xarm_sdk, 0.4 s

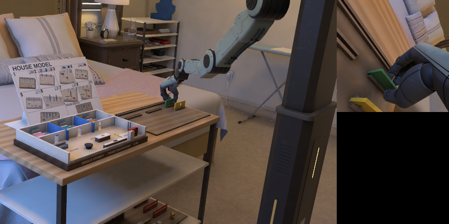R 740 -426 45, 2 -42 -91, 100 3 0, 20, tips 19 37 149, 31 75 150, 9 76 150, -13 48 80. Base. Camera -541 1330 658, 57 -77 -30, -78 -61 10
arm.set_servo_cartesian([740.3, -425.8, 44.7, 179.8, 25.1, 91.8])
arm.set_gripper_position(146)
arm.move_thumb(19.4, 36.5, 149.0)
arm.move_index(30.9, 75.2, 149.7)
arm.move_middle(8.6, 75.7, 149.9)
arm.move_ring(-13.3, 48.1, 79.5)
base.move(0.0, 0.0, 0.0)

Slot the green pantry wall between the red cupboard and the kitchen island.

arm.set_servo_cartesian([740.2, -425.7, 44.6, 179.8, 25.1, 91.8])
arm.set_gripper_position(50)
arm.move_thumb(19.5, 45.0, 149.1)
arm.move_index(30.9, 70.1, 149.8)
arm.move_middle(8.6, 68.9, 149.9)
arm.move_ring(-13.3, 48.2, 78.8)
base.move(0.2, 0.0, 0.0)
